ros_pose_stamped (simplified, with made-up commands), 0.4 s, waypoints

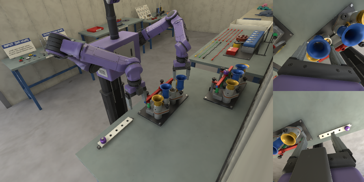R 438 -261 249, 0 0 -100, -24 -97 0, 84. L 508 101 231, 2 1 -100, -80 -60 -2, 73. Base. Camera 876 -712 781, -56 58 -59, 77 63 -10
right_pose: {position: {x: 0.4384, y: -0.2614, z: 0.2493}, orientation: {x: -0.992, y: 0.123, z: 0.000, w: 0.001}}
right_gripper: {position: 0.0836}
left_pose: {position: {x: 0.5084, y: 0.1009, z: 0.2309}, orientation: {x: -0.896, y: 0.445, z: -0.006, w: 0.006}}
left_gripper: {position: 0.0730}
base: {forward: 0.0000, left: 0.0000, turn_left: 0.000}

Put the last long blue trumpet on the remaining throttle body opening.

right_pose: {position: {x: 0.4385, y: -0.2612, z: 0.2493}, orientation: {x: -0.992, y: 0.123, z: -0.001, w: 0.001}}
left_pose: {position: {x: 0.4628, y: 0.0831, z: 0.2200}, orientation: {x: -0.878, y: 0.479, z: -0.002, w: 0.002}}
left_gripper: {position: 0.0604}
